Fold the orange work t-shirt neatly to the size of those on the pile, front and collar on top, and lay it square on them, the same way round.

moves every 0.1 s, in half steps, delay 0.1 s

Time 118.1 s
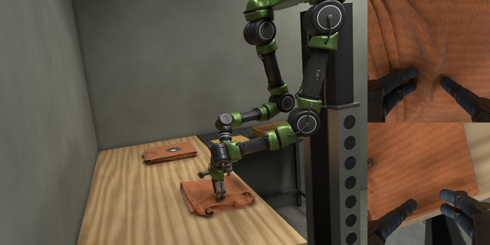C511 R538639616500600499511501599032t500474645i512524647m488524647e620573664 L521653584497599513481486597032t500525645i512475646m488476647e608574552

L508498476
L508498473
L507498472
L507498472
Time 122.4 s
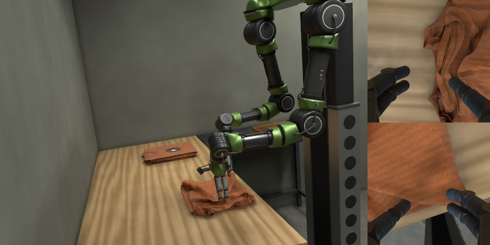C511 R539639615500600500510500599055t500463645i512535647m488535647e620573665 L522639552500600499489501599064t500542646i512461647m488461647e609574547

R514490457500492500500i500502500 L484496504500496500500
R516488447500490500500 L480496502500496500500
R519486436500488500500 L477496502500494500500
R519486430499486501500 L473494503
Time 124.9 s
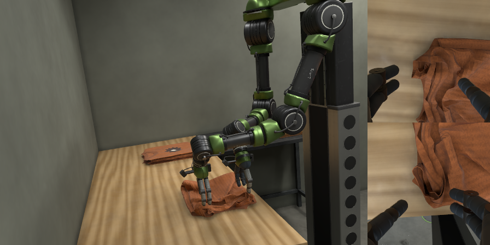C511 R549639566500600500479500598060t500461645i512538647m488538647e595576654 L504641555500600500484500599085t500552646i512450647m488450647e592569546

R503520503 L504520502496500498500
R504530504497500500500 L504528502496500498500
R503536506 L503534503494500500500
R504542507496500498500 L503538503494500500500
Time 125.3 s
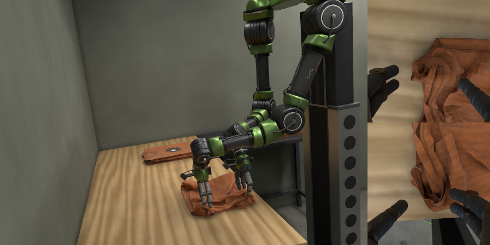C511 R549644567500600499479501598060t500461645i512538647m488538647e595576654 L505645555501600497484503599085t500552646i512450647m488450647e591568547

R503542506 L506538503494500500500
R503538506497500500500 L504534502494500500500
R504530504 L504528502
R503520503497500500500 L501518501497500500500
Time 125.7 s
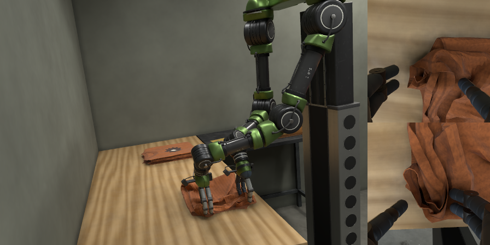C511 R549651568501600497479503598060t500461645i512538647m488538647e595576654 L505652556501600494484506599085t500552646i512450647m488450647e589568547

R503512503 L501512501
R501506501
hold
hold
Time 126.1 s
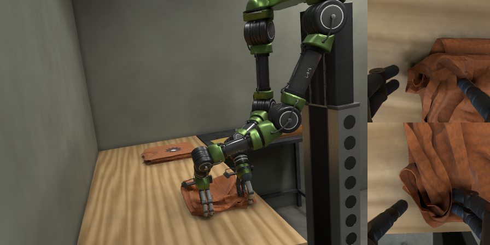C511 R549653568501600496479504598060t500461645i512538647m488538647e595576654 L505654556501600493484507599085t500552646i512450647m488450647e588567547

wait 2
Rt500505500i500495500m500495500 Lt500495500i500505500m500504500
hold
Rt500505500i500495500m500495500 Lt500495500i500505500m500504500
R501498501501500501500t500505500i500495500m500495500 Lt500495500i500505500m500504500
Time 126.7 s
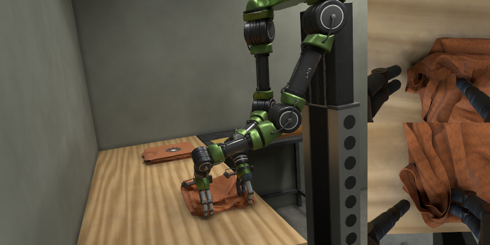C511 R549653568501600496479504598052t500465645i512534647m488535647e595576654 L505654556501600493484507599078t500549645i512454646m488453647e588567547

Rt500505500i500495500m500494500 L503500500t500495500i500505500m500505500
Rt500505500i500495500m500494500 Lt500495500i500505500
R503500500t500505500i500495500m500494500 Lt500495500i500505500m500505500
Rt500505500i500495500m500494500 Lt500495500i500505500m500505500
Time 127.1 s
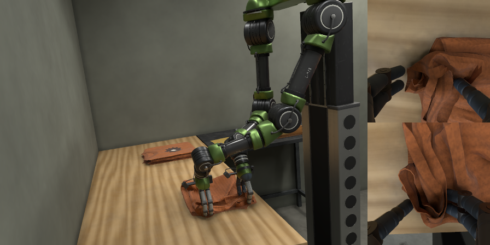C511 R549653568500600497479503598041t500471645i512529647m488529647e595576654 L505654556501600493484507599069t500544645i512459646m488457647e588567547

Rt500505500i500495500m500494500 L501498501500500500500t500495500i500505500m500505500
Rt500505500i500495500m500494500 Lt500495500i500505500m500505500
Rt500505500i500495500m500494500 Lt500495500i500505500m500505500
Rt500505500i500495500m500494500 Lt500495500i500505500m500505500
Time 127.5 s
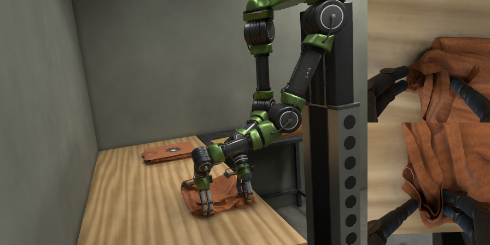C511 R549653568500600497479503598029t500477645i512523647m488522647e595576654 L505654556502600494484507599058t500539645i512465647m488463647e588567547

R501498501501500501500t500505500i500495500m500494500 L501500501501500501500t500495500i500505500m500505500
Rt500505500i500495500m500494499 Lt500495500i500505500m500505500
Rt500505500i500495500m500494499 Lt500495500i500505500m500505500
Rt500505500i500495500m500494500 L503498500t500495500i500505500m500506500
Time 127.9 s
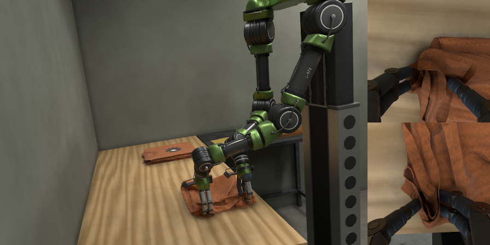C511 R549653568500600498479502598017t500483645i512517647m488516647e595576654 L505654556501600494484506599048t500535646i512470647m488469647e588567547

Rt500505500i500494500m500495500 Lt500495500i500505500m500506500
R501498501501500499500t500505500i500494500m500495500 Lt500495500i500505500m500506500
Rt500505500i500494500m500494500 Lt500495500i500505500m500506500
Rt500505500i500494500m500494500 L501498501501500499500t500495500i500505500m500506500
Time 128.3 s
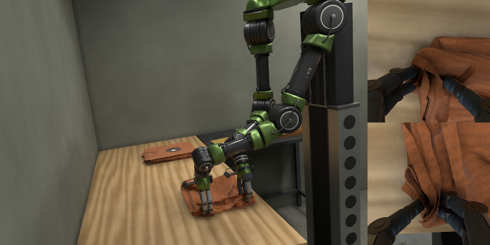C511 R549653568500600498479502598005t500488646i512511647m488510647e595576654 L505654556501600494484506599036t500529646i512476647m488476647e589567547

R501500499t500506500i500494500m500494500 Lt500495500i500505500m500506500
R501500499501500501500t500507499i500493499m500493499 Lt500495500i500505500m500506500
Rt500502499i500492499m500492499 Lt500494500i500505500m500506500
Rt500509496i500492497m500491496 L501498501501500501500t500494500i500505500m500506500
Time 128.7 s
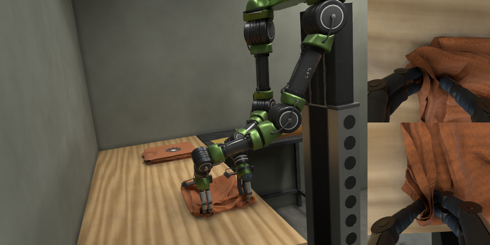C511 R549653568500600499479501598001t500490647i512508648m488508649e595576654 L505654556502600495484505599024t500524646i512482647m488483647e588567547

Rt500523488i500482491m500481490 Lt500494500i500505500m500506500
R501498501t500535478i500474484m500473483 Lt500494500i500505500m500506500
Rt500537474i500472482m500470481 Lt500494500i500505500m500506500
Rt500536475m500471482 Lt500494500i500505500m500507500
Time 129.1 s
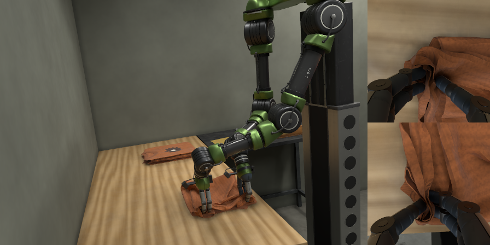C511 R549653568500600499479501598000t500491646i512505647m488505647e595576654 L505654556501600496484505599012t500518646i512488647m488489647e588567547

Lt500494499i500505500m500507499
Rt500535476 Lt500493499i500506500m500507499
R503500500501500501500 Lt500493499i500506499m500507499
Li500507499
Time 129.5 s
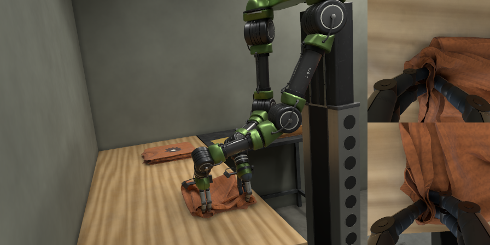C511 R549653568500600499479501598000t500492646i512505647m488505647e595576654 L505654556501600496484505599002t500512646i512492647m488495648e588567547

Lt500499499i500507499
Lt500491496i500506497m500508496
Lt500478489i500516492m500518491
Lt500466480i500524485m500527484
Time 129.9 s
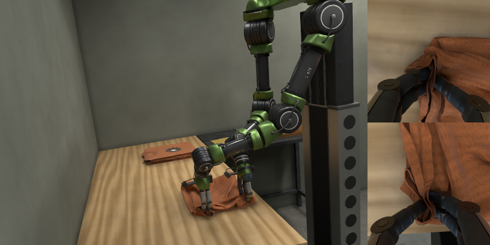C511 R549653568500600500479500598000t500492646i512505647m488505647e595576654 L505654556501600496484505599001t500513646i512495647m488496648e588567547

Lt500463476i500527483m500530481
Lt500464476
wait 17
R501496501 L501496501503500500500
R501492501503500500500 L501492501504500502500
R501488504506502500500 L500486503507498502500
R501482504507500502500 L500482503507498502500
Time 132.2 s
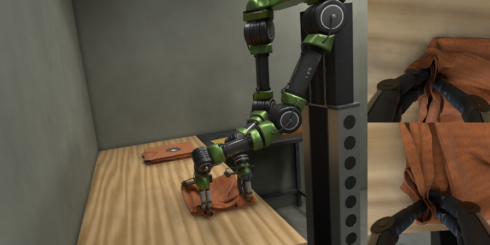C511 R549652568500600500479500598000t500492646i512505647m488505647e595576654 L505653557501600497484503599000t500512646i512496646m488496648e589567547

R504474507507500502500 L498474504511498503500
R504466510508500503500 L496466507514498503500
R504458513510500502500 L495458513513498502500
R502452517 L494450517510498502500
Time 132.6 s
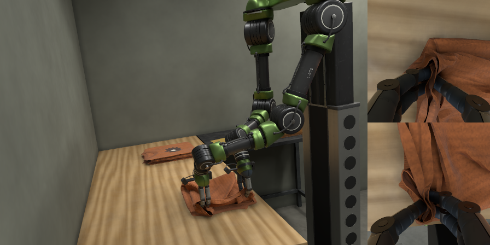C511 R550648570498600505480495598000t500492646i512505647m488505647e595576654 L504648558499600504483496598000t500512646i512496646m488496648e590568546

R502442523506500500500 L492442524507498502500
R500436527 L492434529
R499430531 L490428536
R499428534 L489426543500498500500
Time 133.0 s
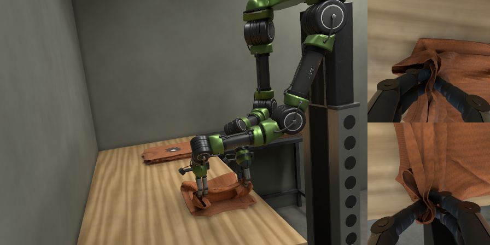C511 R549637574498600508480492598000t500492646i512505647m488505647e597576656 L503638562498600508482492598000t500512646i512496646m488496648e592569547

R499428540 L488428546
R496430539 L488430549
R494434541 L488432549
R494438541500502500500 L488436549
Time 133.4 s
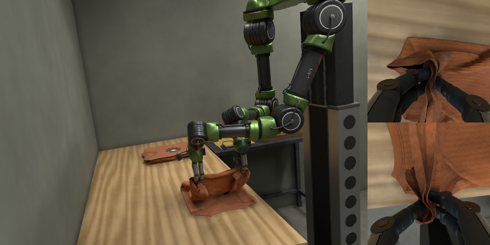C511 R549624581498600508480492598000t500492646i512505647m488505647e600576660 L500625570498600508481492598000t500512646i512496646m488496648e591569549

R494442544497504500500 L490442548499500499500
R494444546494508500500 L493444548
R494446549490512501500 L493446551496500498500
R493448551489516502500 L493448551493500498500
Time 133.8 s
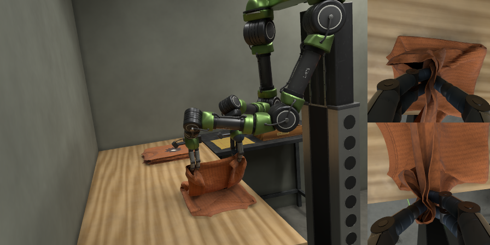C511 R547614588498600505483494598000t500492646i512505647m488505647e603576663 L498615579499600507481493598000t500512646i512496646m488496648e589567552

R492452554487518501500 L491450552492500500500
R491454555487520501500 L491452552492500500500
R491456555486522500500 L491454552494500500500
R491458555487522501500 L492456554496500498500
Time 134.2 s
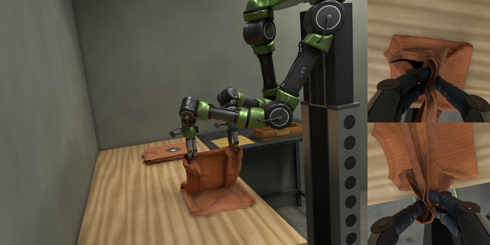C511 R545605598498600497494503600000t500492646i512505647m488505647e611575667 L496606588500600502480498598000t500512646i512496646m488496648e585565556

R490460556489520500500 L491458555
R491462558492518500500 L491462558497500500500
R489464562493518498500 L489462562
R489464565494518500500 L488464566
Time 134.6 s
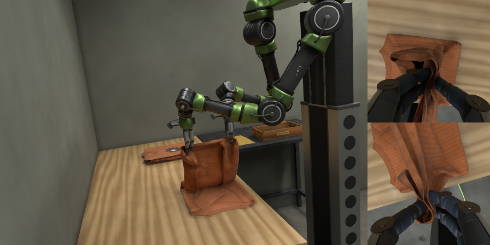C511 R543598608498599490507510599000t500492646i512505647m488505647e618573667 L494599598500600500480500598000t500512646i512496646m488496648e580562561

R488466569494518500500 L488464569
R489466570494518500500 L489466570
R489470570494516500500 L489470570
R489474570497512500500 L488474569
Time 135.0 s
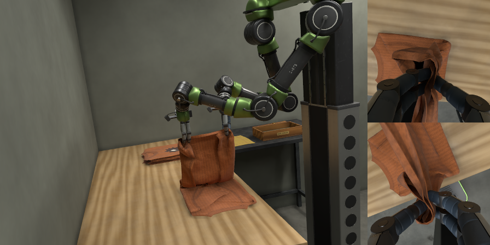C511 R541592621497599486518514597000t500492646i512505647m488505647e624572661 L492593611500600499480501598000t500512646i512496646m488496648e576558567

R489480568499508501500 L489480568
R489486565500504500500 L489484565
R489490562 L489488562
R489492559 L489490559
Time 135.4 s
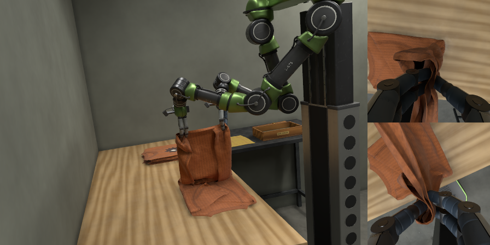C511 R538589633496599484523516596000t500492646i512505647m488505647e624572654 L489590623500600499480501598000t500512646i512496646m488496648e571553573

R491494555 L492494554
R493496548 L493494548
R494496541 L494494541
R496496534 L496496534
